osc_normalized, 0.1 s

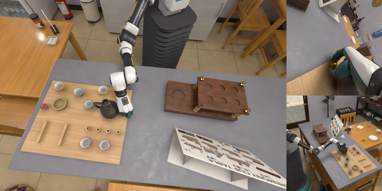R 535 -585 24, 3 -22 -97, 99 10 0, 28, tips 15 26 125, 24 69 126, 6 68 125, -10 40 66, -22 40 59. Base. Camera 783 -604 791, -36 19 -91, 41 91 3

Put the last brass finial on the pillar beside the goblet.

[0.000, 0.000, 0.000, 0.000, 0.000, 0.000, 0.57, 0.000, 0.012, 0.000, 0.000, 0.010, 0.000, 0.000, -0.015, 0.000, 0.000, 0.000, 0.000, 0.000, 0.000, 0.000, 0.000, 0.000, 0.000]
